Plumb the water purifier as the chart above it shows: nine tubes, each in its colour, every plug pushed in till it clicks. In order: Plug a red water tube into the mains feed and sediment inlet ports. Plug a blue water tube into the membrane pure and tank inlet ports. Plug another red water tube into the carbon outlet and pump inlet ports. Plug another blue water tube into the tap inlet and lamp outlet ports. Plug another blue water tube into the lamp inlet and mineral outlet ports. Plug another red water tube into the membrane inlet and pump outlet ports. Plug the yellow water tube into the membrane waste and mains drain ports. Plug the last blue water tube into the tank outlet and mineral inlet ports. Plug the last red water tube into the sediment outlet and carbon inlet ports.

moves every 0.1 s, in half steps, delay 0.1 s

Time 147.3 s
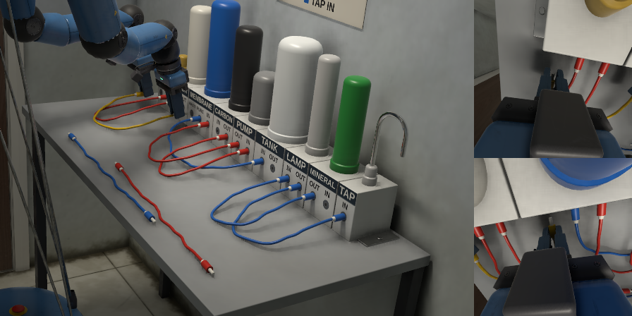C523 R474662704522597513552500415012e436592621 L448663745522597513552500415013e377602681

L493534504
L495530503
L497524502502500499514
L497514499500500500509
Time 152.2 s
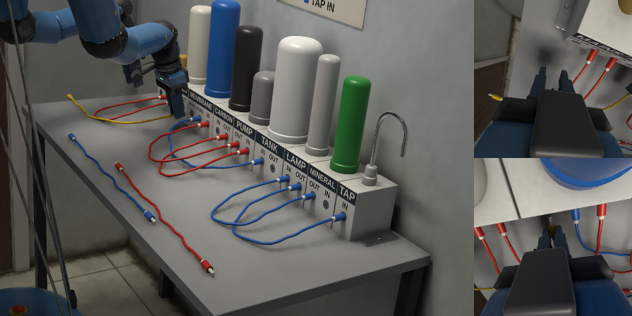C523 R474662704522597513552500415012e436592621 L436654747520596518568500427030e372603677

L441492510501450502500
L443498509499450503500
L444502511498450501500
L445504508500448500500
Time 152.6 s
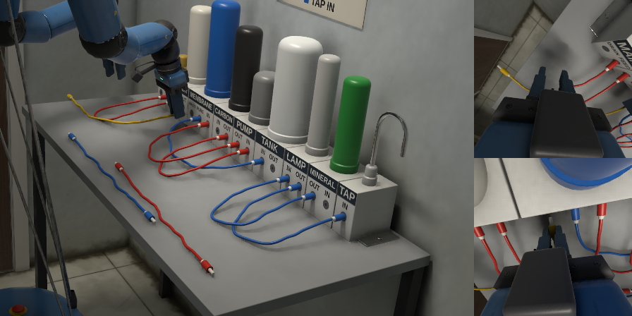C523 R474662704522597513552500415012e436592621 L423651749511597523590500457030e367604672

L445504508500448500500
L444506506500450500500
L442508507501450502500
L440510508501450502500
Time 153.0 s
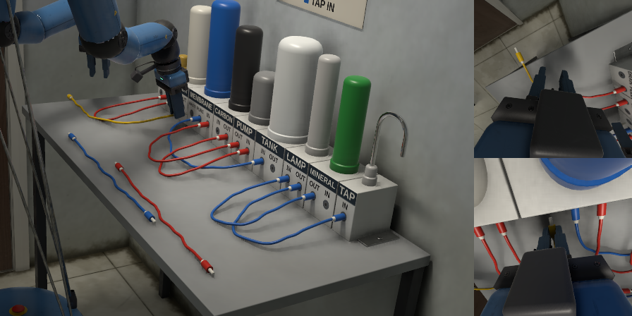C523 R474662704522597513552500415012e436592621 L410653750502597525600499495030e365604669

L434518510500450500500
L429526508500452500500
L439524507501464502500
L459518505501476502500
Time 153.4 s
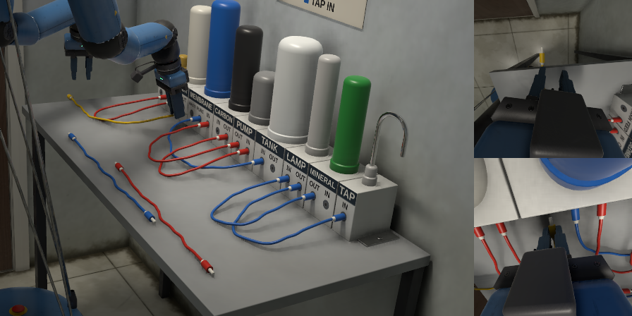C523 R474662704522597513552500415012e436592621 L396657752492597524594499533030e364604667

L479508503500488500500
L494502501
L500500500
hold
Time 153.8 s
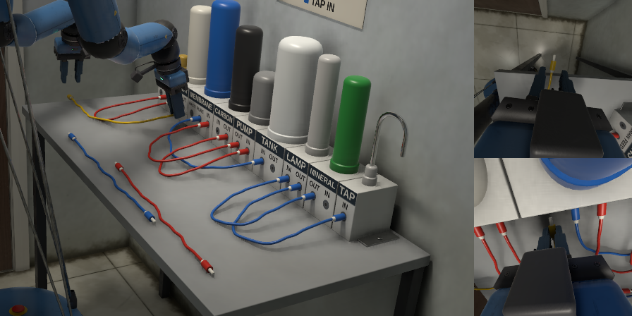C523 R474662704522597513552500415012e436592621 L390659753489597523590500544030e364603666

L500500500
L500508500497500499500
L501518502494500497500
L499530503488498495500
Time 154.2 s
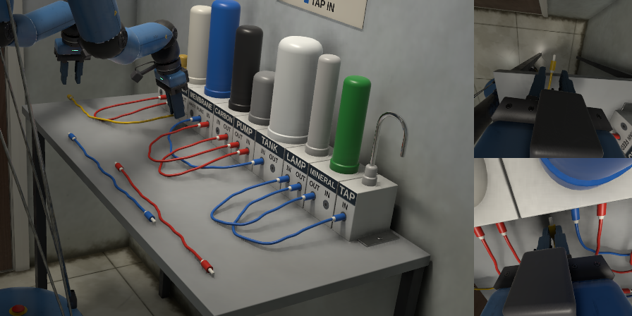C523 R474662704522597513552500415012e436592621 L390661753490597522590500544030e364604667

L499542503484498493500
L499544503487500494500
L501540502493500495500
L500530500496500498500
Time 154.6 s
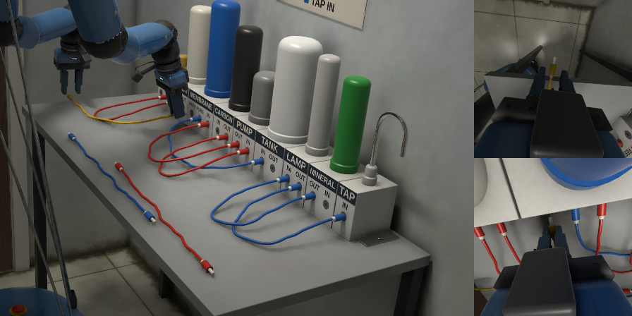C523 R474662704522597513552500415012e436592621 L390670754494599512590500544030e366604671

L500520500497500499470
L500510500500500500500
L500504500
hold
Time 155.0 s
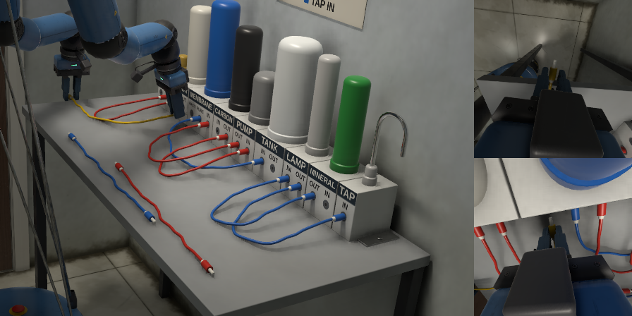C523 R474662704522597513552500415012e436592621 L390674754495599511590500544014e366604673

hold
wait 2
L499482498506500503500
L499460498512504505500
L504442495515514506500
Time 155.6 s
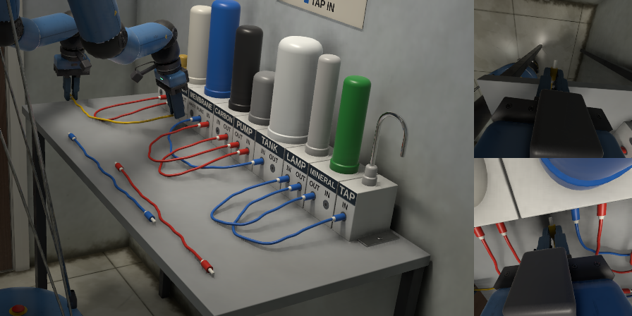C523 R474662704522597513552500415012e436592621 L390672754494599513590500544013e366604672

L511432496516524507500
L526440497512534505500
L538456494504542502500
L544464496500548500500
